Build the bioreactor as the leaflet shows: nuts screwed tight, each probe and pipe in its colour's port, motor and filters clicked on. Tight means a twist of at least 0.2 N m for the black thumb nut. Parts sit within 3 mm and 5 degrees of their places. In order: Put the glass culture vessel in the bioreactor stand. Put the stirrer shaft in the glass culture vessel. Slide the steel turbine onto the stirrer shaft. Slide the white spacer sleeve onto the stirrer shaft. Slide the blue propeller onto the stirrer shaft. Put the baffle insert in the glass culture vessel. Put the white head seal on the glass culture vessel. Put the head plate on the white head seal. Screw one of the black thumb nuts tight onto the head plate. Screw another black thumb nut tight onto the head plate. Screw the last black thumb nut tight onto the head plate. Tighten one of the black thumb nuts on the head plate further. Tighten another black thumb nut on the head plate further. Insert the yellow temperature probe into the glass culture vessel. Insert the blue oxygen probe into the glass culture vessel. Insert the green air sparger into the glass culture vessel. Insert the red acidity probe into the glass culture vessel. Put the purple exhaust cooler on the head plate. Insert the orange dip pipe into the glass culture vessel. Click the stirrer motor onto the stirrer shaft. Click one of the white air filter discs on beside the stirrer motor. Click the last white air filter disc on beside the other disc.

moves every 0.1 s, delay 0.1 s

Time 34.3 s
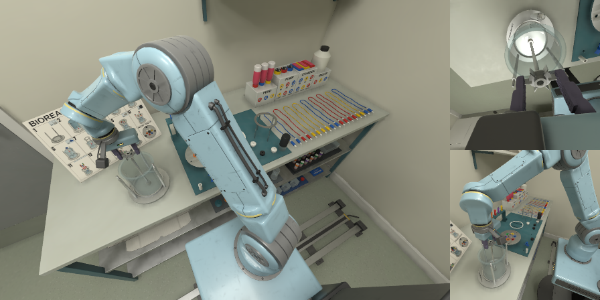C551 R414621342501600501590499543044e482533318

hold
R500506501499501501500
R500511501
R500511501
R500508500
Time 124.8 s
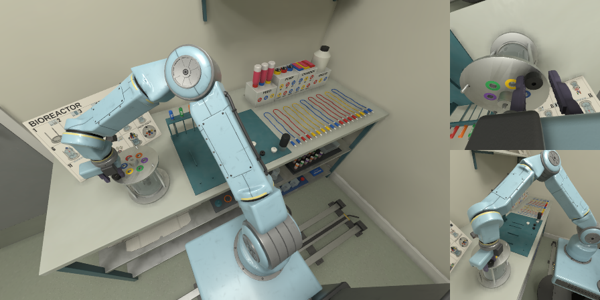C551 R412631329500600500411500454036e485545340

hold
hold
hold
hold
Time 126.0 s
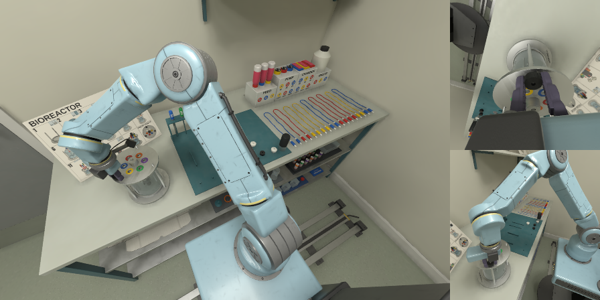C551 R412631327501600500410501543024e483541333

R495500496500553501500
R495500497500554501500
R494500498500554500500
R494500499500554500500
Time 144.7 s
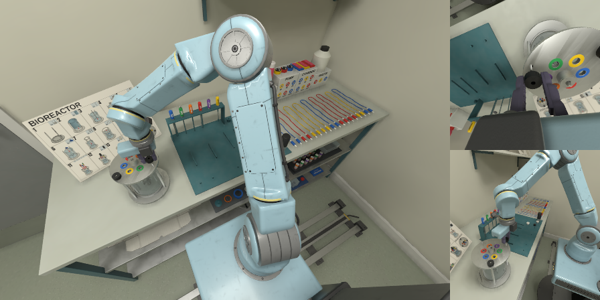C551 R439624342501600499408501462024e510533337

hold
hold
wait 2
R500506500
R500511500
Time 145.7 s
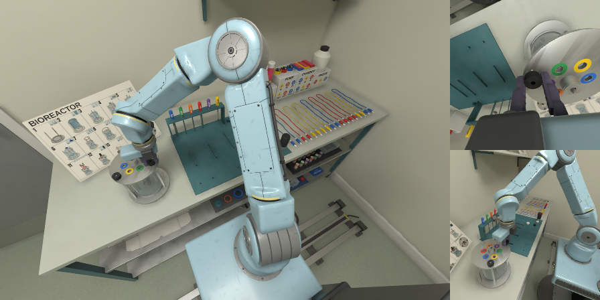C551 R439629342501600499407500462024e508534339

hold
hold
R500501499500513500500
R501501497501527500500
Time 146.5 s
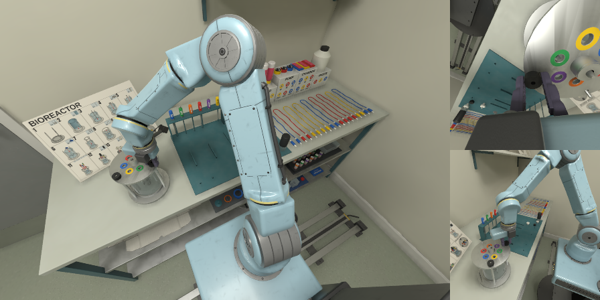C551 R439630340501600499404501528024e505532334

R497501495501553500500
R496501496500554500500
R495501497500556500500
R494501498500556500500
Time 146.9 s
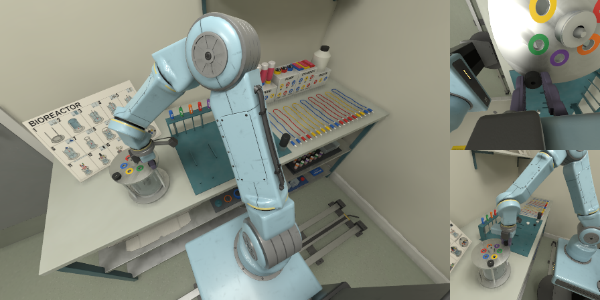C551 R438630339501600499454501589024e501529326

R494501499500556500500e490498489
R494501500500556500500e490499490
R495501502500557500500e489499489
R495501503500558500500e489499489
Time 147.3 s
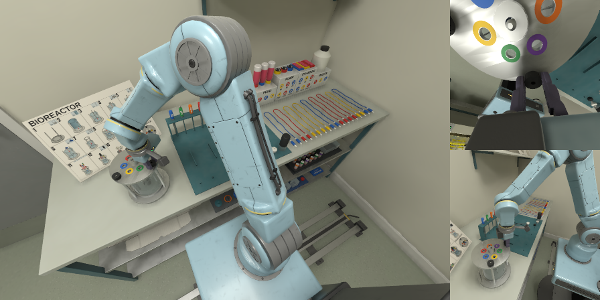C551 R435630338501600500536500593024e497528321

R496501504500557500500e490499490
R497500504500557500500
R498500505500556500500
R499500505500557500500
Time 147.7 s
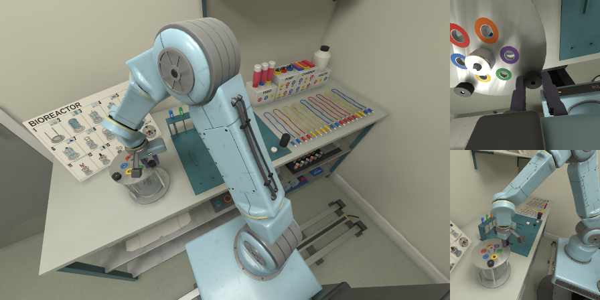C551 R434630340501600500594499534024e492527316

R500500505500557500500
R502500505500556500500
R503500505500557501500
R504500504500556501500
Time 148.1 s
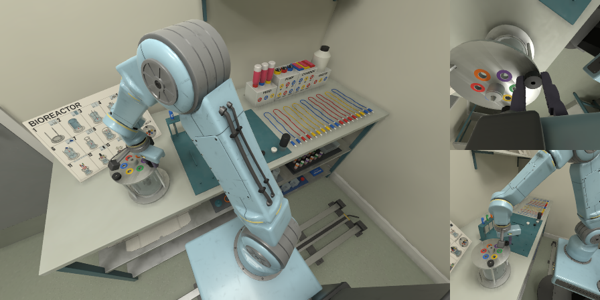C551 R434630343501600499587499451024e488527311

R505500503500556500500
R505500502501553500500
R505500501501545500500
R504500500500535500500
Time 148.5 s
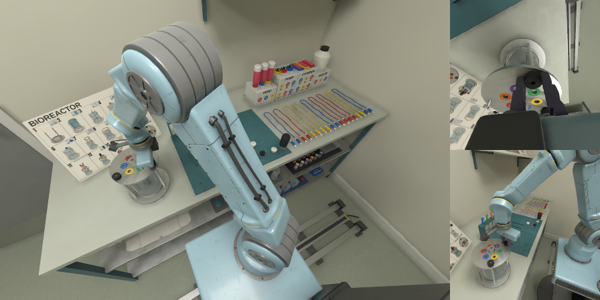C551 R436630344501600499524499403024e486527306

R502500500500521500500
R501500499500508500500
hold
hold
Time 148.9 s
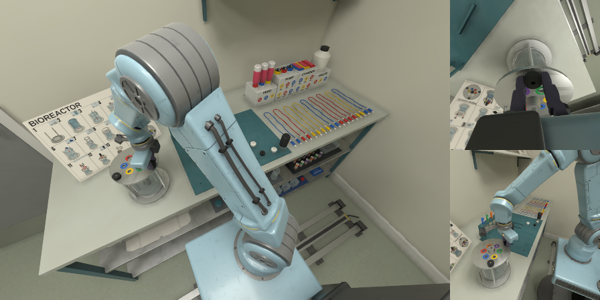C551 R436630344500600499498499400024e485527304

R500500499500500500512
hold
hold
R500500499
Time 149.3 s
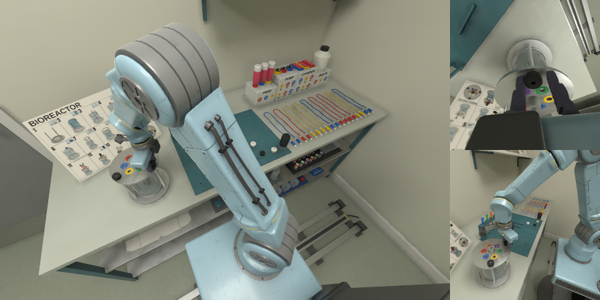C551 R436630344500600500498500400036e485527304

R500500500500496500500
R498500502500484500500
R496500503500471500500
R494500501500457500500e505502513
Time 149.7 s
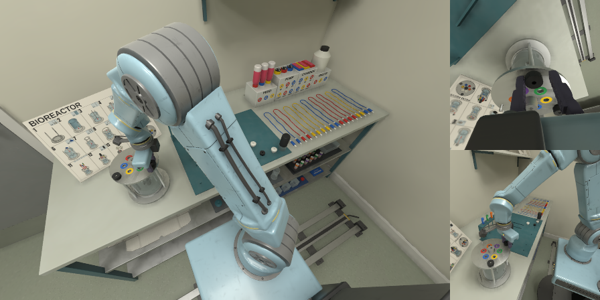C551 R436630345500600500514500401036e485527305

R492500498500447500500e506501514
R493500496500444500500e505501512
R494500494500444500500e505501510
R496500492500443500500e507501510
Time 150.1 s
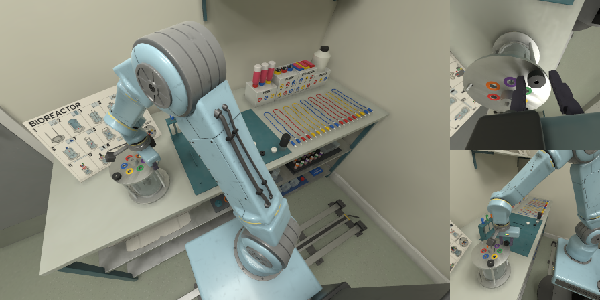C551 R433631344500600500580500439036e487528310

R498500492500443499500
R500500492500444499500
R501500492500444500500
R503500492500443500500
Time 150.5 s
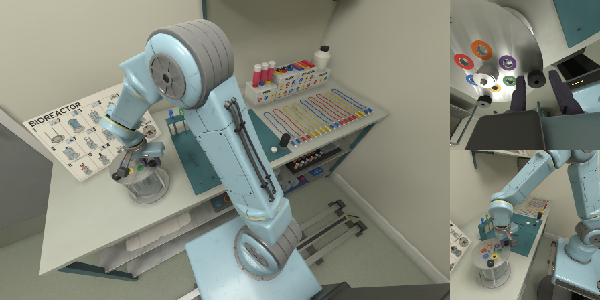C551 R432630340501600500598499521036e490528314

R504500493500444500500
R506500494500445500500
R507500495500444500500
R508500497500444500500
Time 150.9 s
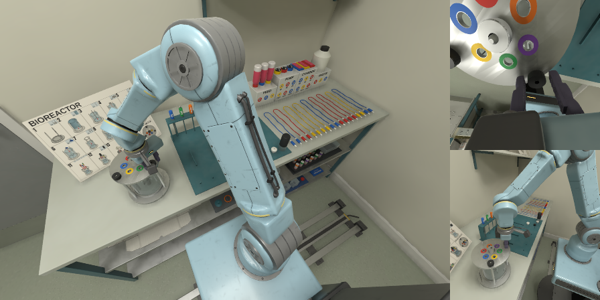C551 R435630337501600500548500588036e494527318

R508500499500445500500e513501514
R508500501500445500500e514502515
R508500502500445500500e513503515
R507500503500446500500
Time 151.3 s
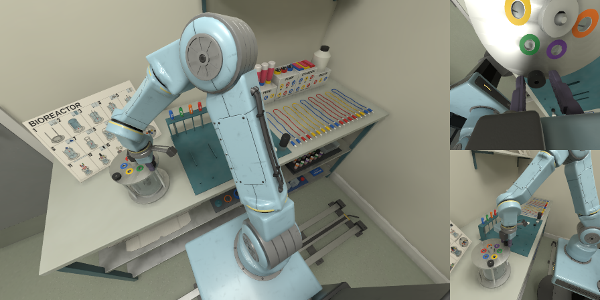C551 R438630337501600500468500595036e499528323

R507500505500446500500
R505501507500447500500
R504500507500448500500
R502500507500451500500
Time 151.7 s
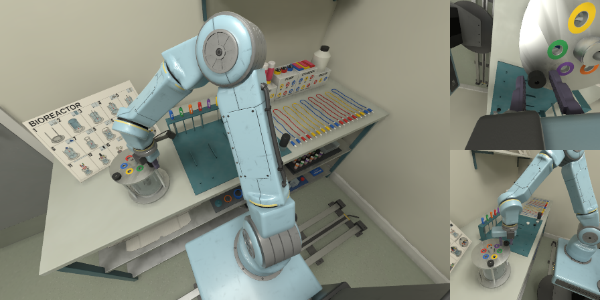C551 R440630339500600500409500541036e504530330

R501500506500459500500
R499500505500465500500
R497500504500471499500
R496500502500483500500
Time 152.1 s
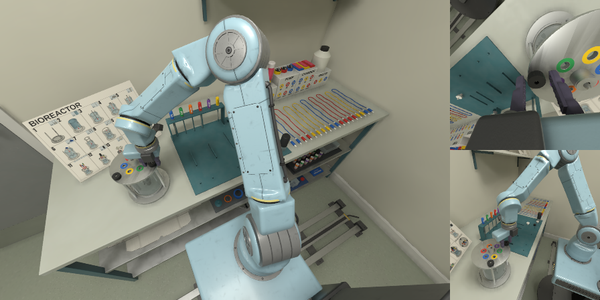C551 R441630342500600500402500482036e508533336

R497501500500494500500
R499500500
R499500500500500500464
hold
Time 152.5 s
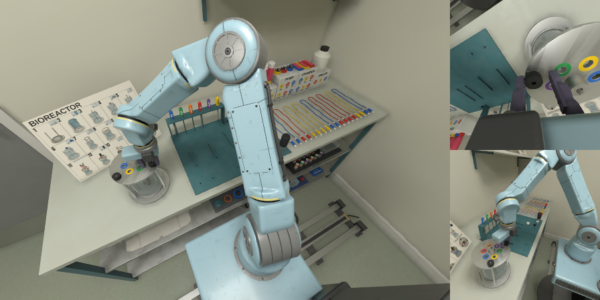C551 R440630342501600500404501472036e507534338

hold
hold
hold
hold
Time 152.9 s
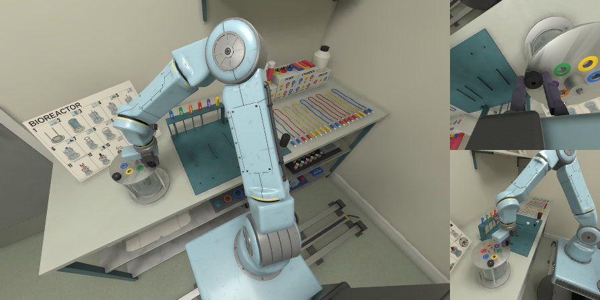C551 R439630342501600500404501472025e507534338

R500500500500502500500
R500500499500512500500
R500500497500524500500
R500500496500538500500
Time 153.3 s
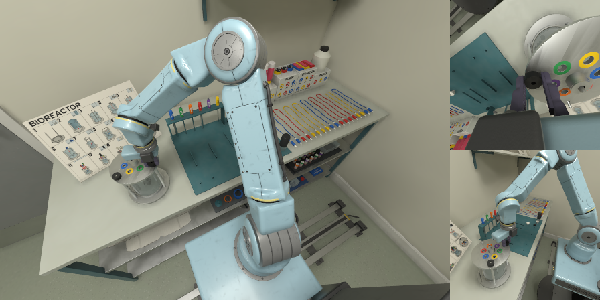C551 R439631342501600500401501484024e507534337

R499500495500549500500
R498500495500553500500e493493486
R497500495500554501500
R496500496500553501500
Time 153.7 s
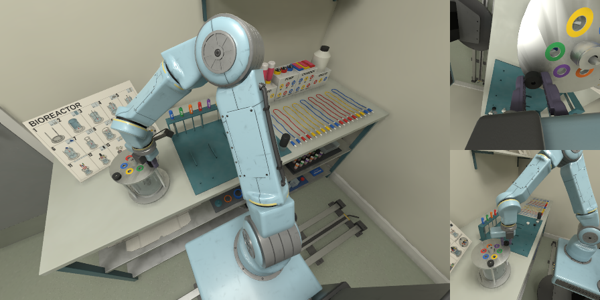C551 R439631339501600500416501554024e504531331

R495500497500553500500
R495500498500555500500
R494500499501557500500
R494500500501557500500
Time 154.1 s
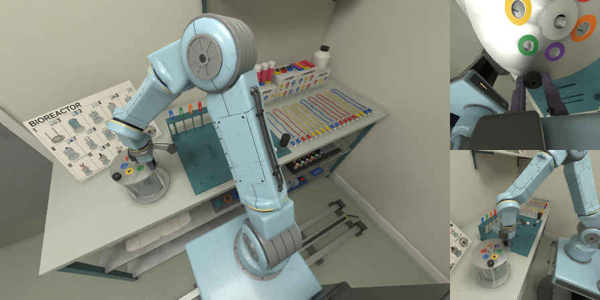C551 R437631338501600499482501598024e499528325

R495500501500556501500
R495500502500556500500
R496500503500557500500
R497500504500557500500
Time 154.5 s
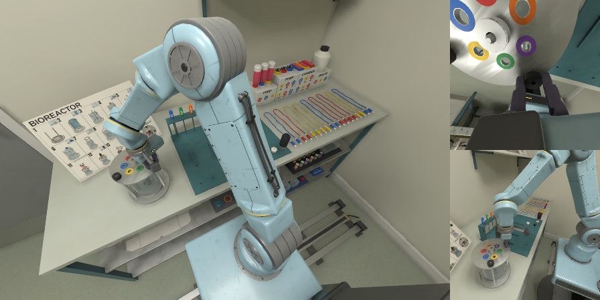C551 R435631339500600499562500578024e495527319

R498500505500556500500
R499500505500557500500
R500500505500557500500e493500493
R501500505500556500500
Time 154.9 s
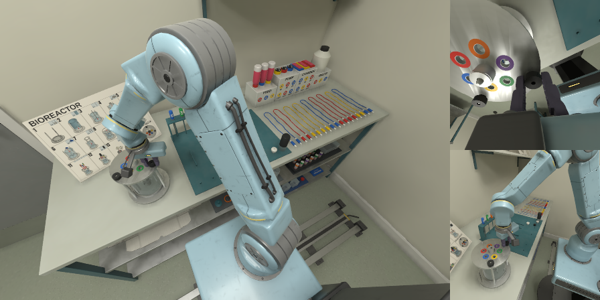C551 R434631341500600500600500505024e490527314

R502500505500557500500
R504500504500557500500
R504500503500557500500
R505500502500552500500
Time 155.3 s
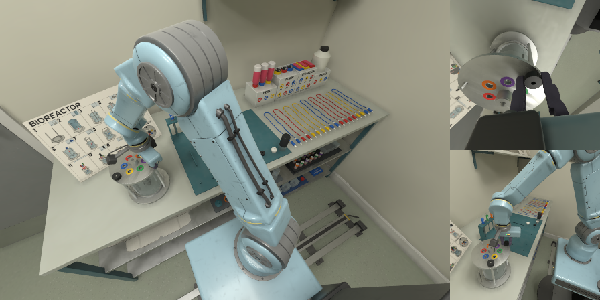C551 R434631343501600500569499428024e488527310

R504500501500545500500
R504500500500537500500
R503500500500531500500
R502500499500521500500
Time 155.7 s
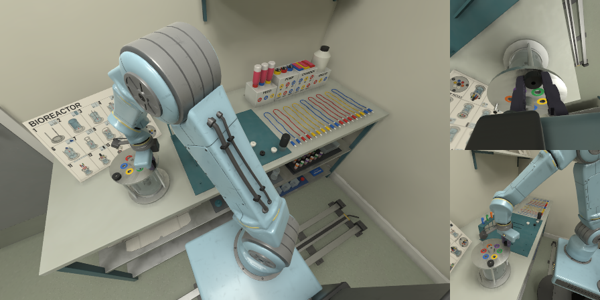C551 R436631344501600500512500401024e485527306

R501500499500510500500
hold
hold
R500500499500499500511
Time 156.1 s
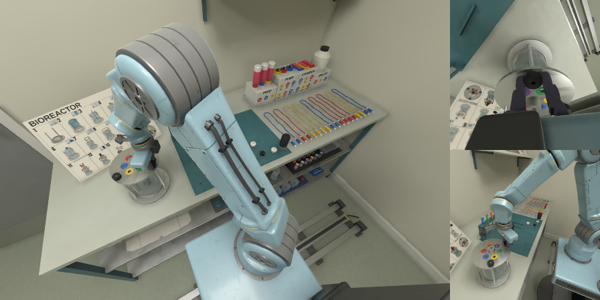C551 R437631344501600500497500400024e485527304

hold
hold
hold
R499500499500496500500
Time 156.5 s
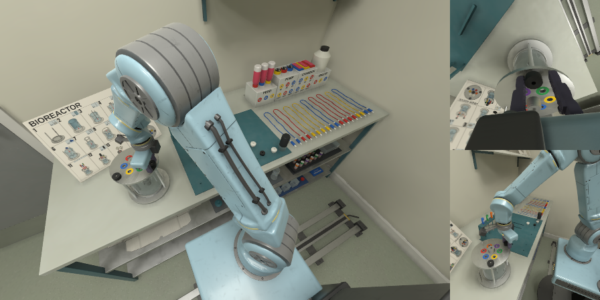C551 R437631344501600500498500400036e485527304

R498500501500485500500
R496500503500472500500
R494500502500458500500
R493500498500448500500
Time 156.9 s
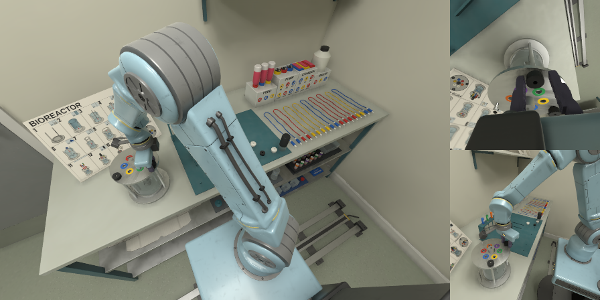C551 R435631345500600500527500404036e485527306

R493500495500443500500
R494500494500443499500e507502513
R496500493500444499500
R498500492500444500500
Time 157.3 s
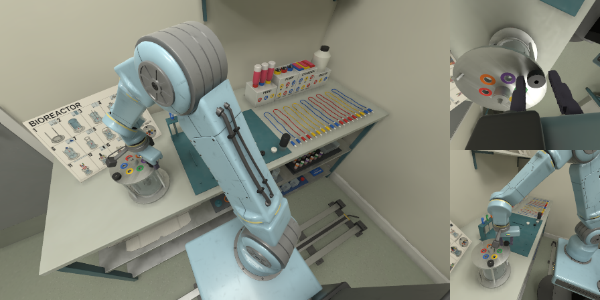C551 R433631343501600500590499456036e487528311

R499500491500443500500
R501500492500444500500
R503500493500444499500
R504500493500444499500
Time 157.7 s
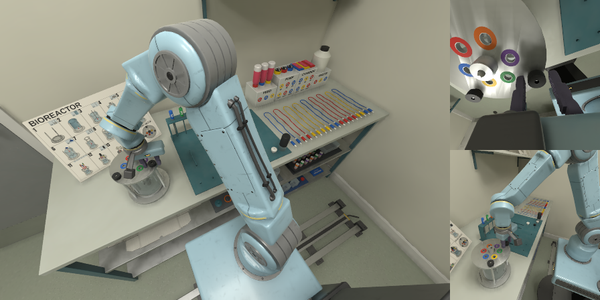C551 R433631339500600500592500539036e491528315

R506501494500443500500
R507500495500443500500
R508500497500443500500
R508500498500443500500e514501514
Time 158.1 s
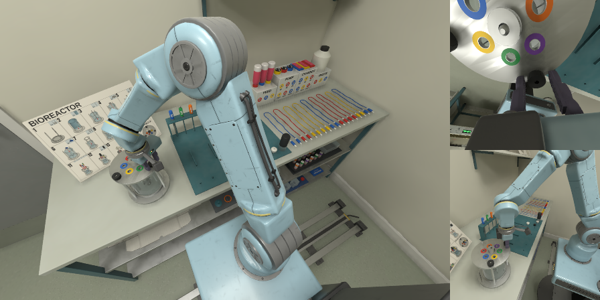C551 R435630337500600500531500595036e495527319

R509500501500444500500e514502516
R508500502500446500500e513503515
R507500503500447500500
R506500505500447500500
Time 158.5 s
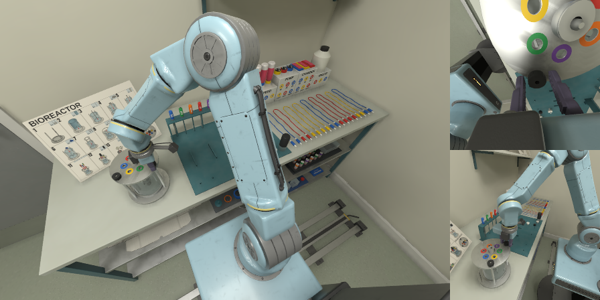C551 R439631337500600500450500587036e501528325

R505500507500447499500
R504500507500447499500
R503500507500451500500
R501500506500458500500
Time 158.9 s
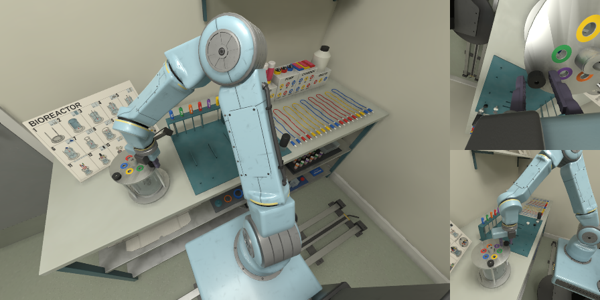C551 R441631340501600500403501525036e505531332

R499500505500465500500
R497500504500470500500
R497500502500481500500
R497501500
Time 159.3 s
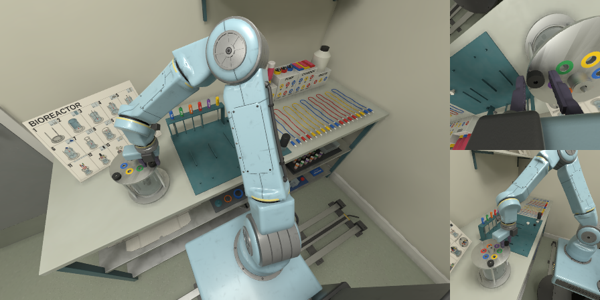C551 R440630342500600500403500475036e507533337

hold
R499500500500500500464
hold
hold
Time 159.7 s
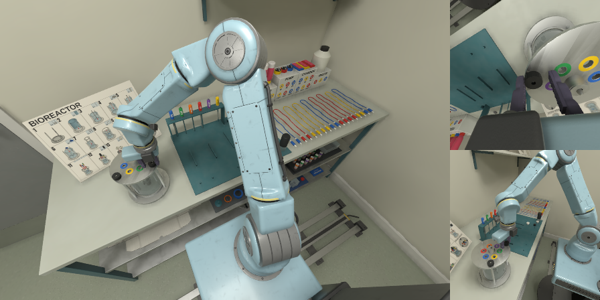C551 R439631342501600500404501472033e507534338

hold
hold
hold
R500500500500501500500
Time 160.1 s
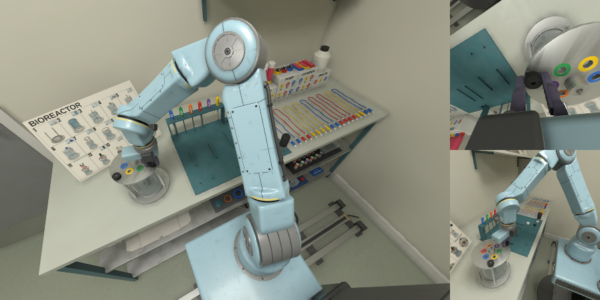C551 R439631342501600500404501472024e507534338

R500500499500510500500
R500500498500523500500
R500500496500537500500
R499500495500548501500e495493488
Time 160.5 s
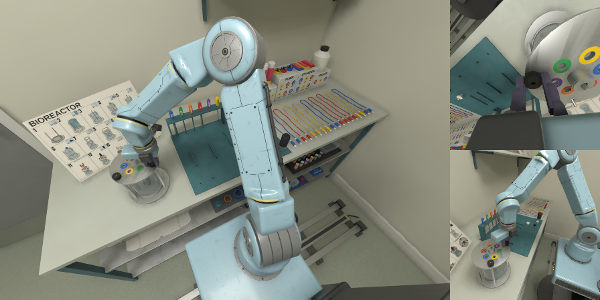C551 R439631341501600500400501496024e506533336

R498500495500553501500e493493486
R497500495500554501500
R496500496500554501500
R496500497500553501500
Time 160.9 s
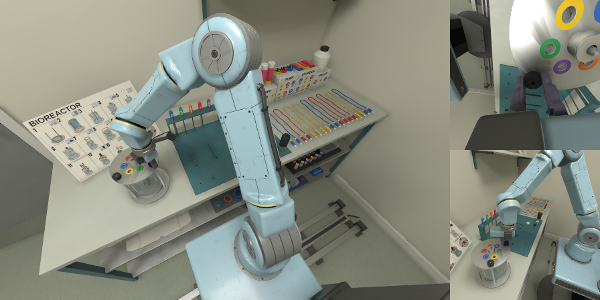C551 R439631339501600500427501568024e503530330

R495500498500554501500
R495500498501556500500
R494500500501556500500
R494500501501557500500
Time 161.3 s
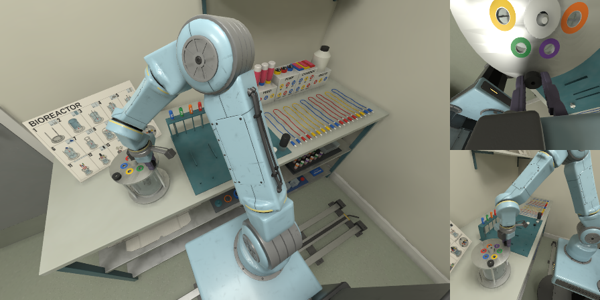C551 R437631338501600499500501600024e498528323

R495500502500557500500
R495500503500557500500
R496500504501557500500
R497500504501557500500
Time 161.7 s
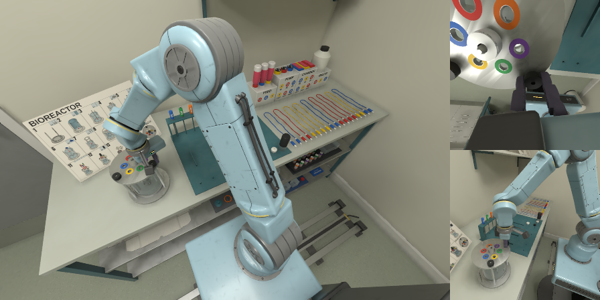C551 R434631339501600499576500565024e494528318

R498500505500557500500e493500492
R500500505500557500500e494500493
R501500505500556500500
R502500505500557500500
